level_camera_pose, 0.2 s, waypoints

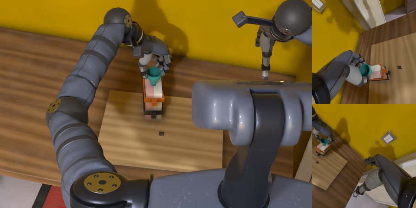R 286 795 950, 0 100 0, 5 0 100, 96, tips 15 -12 123, 21 106 124, 4 106 125, -13 107 122, -28 104 102. L 33 997 1112, -1 100 1, -92 -1 -38, 36, tips 15 -20 124, 22 -71 126, 4 -72 125, -12 -65 122, -28 -67 110. Base. Camera 1961, 3 71 70, 100 -4 0
R572699488500600500505500600096t500500500i500500500m500500500r500500500l500500500 L508749528499600501408499462036t500500500i500500500m500500500r500500500l500500500 B500500500

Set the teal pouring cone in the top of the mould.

L508750528499600501408499462021t501479495i499513497m500509497
